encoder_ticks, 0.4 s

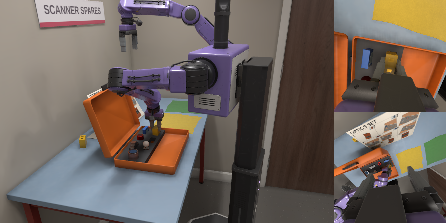R joints 141 -8 21 48 31 -115 59, 582 -83 1295, 0 0 -100, 0 -100 0, 94. L joints 89 16 62 102 -86 -57 28, 408 -41 865, 6 -24 -97, -97 -23 0, 29. Torso joints 831. Base. Camera -248 1038 1453, 44 -82 -36, -88 -47 -2
3657,1961,2288,2589,2398,740,2717,94,3056,2231,2751,3205,1065,1402,2370,29,831,0,0,2048

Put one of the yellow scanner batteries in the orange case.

3657,1961,2288,2590,2398,741,2717,94,3041,2224,2742,3189,1050,1415,2366,19,831,0,0,2048
